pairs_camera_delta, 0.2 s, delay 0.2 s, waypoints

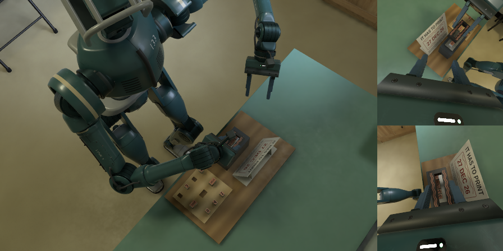R 145 62 1282, 50 -15 85, 74 58 -33, 45. L 237 -108 1268, -7 90 44, -98 -15 15, 60. Base. Camera 1352, -7 -42 -90

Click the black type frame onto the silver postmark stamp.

R: position x=+5 y=-13 z=+19 rotation rx=-0.2 ry=-0.1 rz=-0.2 grip=-10 | L: position x=-1 y=-1 z=+0 | base forward=-1 left=+0 turn_left=+0.0
